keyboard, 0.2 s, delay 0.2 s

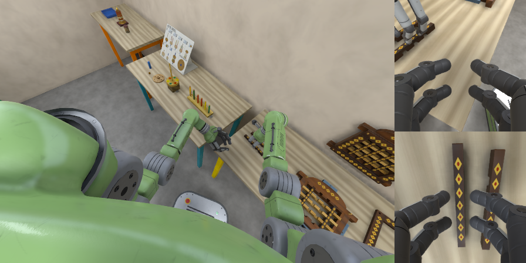R 353 791 371, -1 100 4, 85 -1 52, 23, tips 19 -19 147, 18 20 147, -18 20 146, -18 -19 147. L 157 731 319, 74 57 -35, -43 0 -90, 23, tips 18 20 147, 18 -19 146, -18 -19 146, -18 19 147. Base. Camera 836, 0 87 49, 100 0 0

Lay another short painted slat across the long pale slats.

R> a1 f10 s1 j1 L> x1
